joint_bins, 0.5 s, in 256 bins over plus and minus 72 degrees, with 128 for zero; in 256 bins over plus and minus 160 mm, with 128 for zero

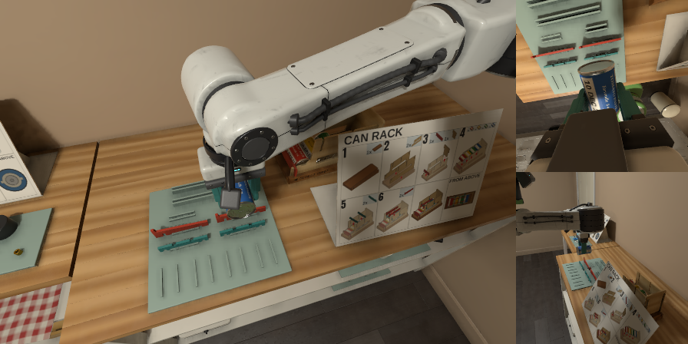R joints 42 95 -99 131 87 -81 98, 740 95 232, 0 -2 -100, -17 -99 2, 54. Torso joints 571. Base. Camera 510 162 605, 56 -27 -79, -43 -90 0

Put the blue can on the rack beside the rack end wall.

151 137 138 118 142 122 93 113 130 128 128 128
